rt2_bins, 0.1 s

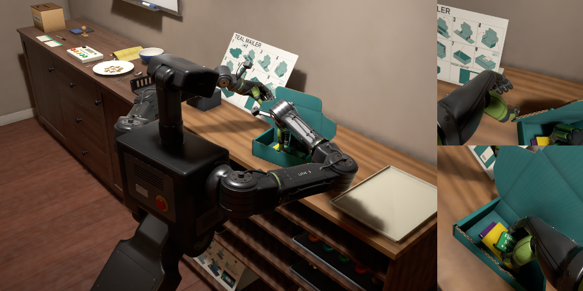R 535 -22 41, 1 0 -100, 97 26 1, 41, tips 16 18 124, 21 74 126, 4 74 125, -12 74 121, -27 70 109. L 632 129 137, 22 -67 -71, -95 -31 0, 46, tips 15 -17 124, 21 -78 125, 4 -78 125, -13 -79 121, -27 -80 109. Base. Camera -675 -811 878, 64 59 -50, 67 -74 -1

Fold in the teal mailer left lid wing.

0 128 128 128 128 128 128 185 128 128 129 128 128 128 128 128 128 128 128 128 128 128 128 123 125 128 128 128 123 129 128 128 129 128 128 128 128 128 128 128 128 128 128 128 128 128 128 128
